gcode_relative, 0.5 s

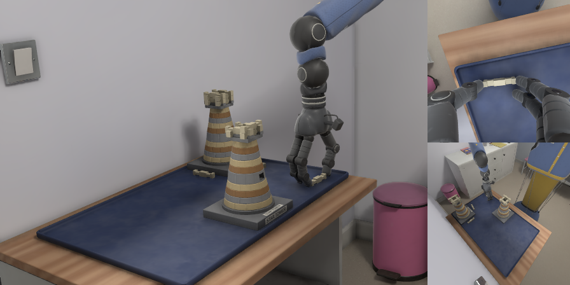R 594 -314 29, 0 -1 -100, 29 96 -1, 61, tips 0 -42 176, 15 43 178, -15 40 178. Base. Camera -23 945 515, 58 -77 -27, -81 -58 -7

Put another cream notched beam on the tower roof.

G91 G1 X1.4 Y3.6 Z8.6 A0.0 B0.0 C0.0 S56.4
M100 (thumb) 0.0 -3.8 1.0
M100 (index) 0.0 1.0 0.0
M100 (middle) 0.0 2.3 0.7
